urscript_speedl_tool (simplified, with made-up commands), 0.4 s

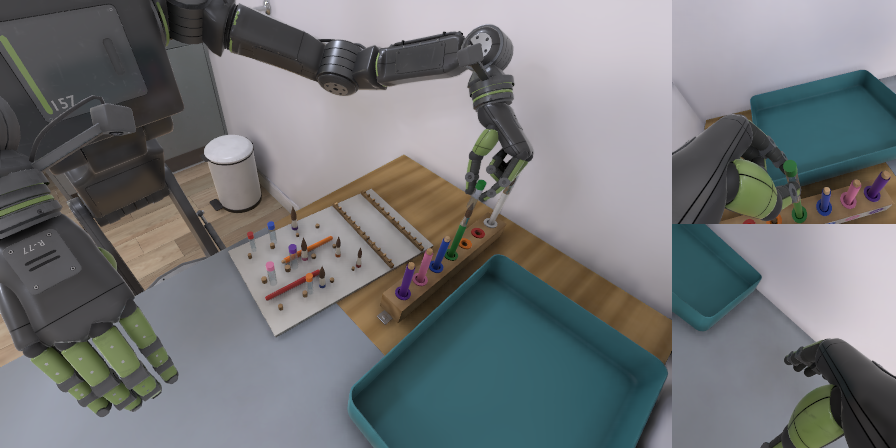R -195 325 151, 0 100 0, 70 0 -71, 96, tips 15 -12 123, 21 106 124, 4 106 125, -13 107 122, -28 104 102. L 245 359 420, -33 88 -33, -71 0 71, 1, tips 16 -35 124, 17 -58 125, 7 -45 63, -10 -43 57, -22 -42 51. Base. Camera 570, 2 73 69, 100 -2 0

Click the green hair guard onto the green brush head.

right: speedl(in_tool([0.000, 0.000, 0.000, 0.00, 0.00, 0.00]), a=5)
right: rq_move(0)
right: set_thumb([0.000, 0.000, 0.000])
right: set_index([0.000, 0.000, 0.000])
right: set_middle([0.000, 0.000, 0.000])
right: set_ring([0.000, 0.000, 0.000])
right: set_little([0.000, 0.000, 0.000])
left: speedl(in_tool([-0.035, 0.000, 0.065, 0.01, 0.00, 0.00]), a=5)
left: rq_move(254)
left: set_thumb([0.000, 0.000, 0.000])
left: set_index([0.000, 0.000, 0.000])
left: set_middle([0.000, 0.000, 0.000])
left: set_ring([0.000, 0.000, 0.000])
left: set_little([0.000, 0.000, 0.000])
set_base([0.000, 0.000, 0.000])
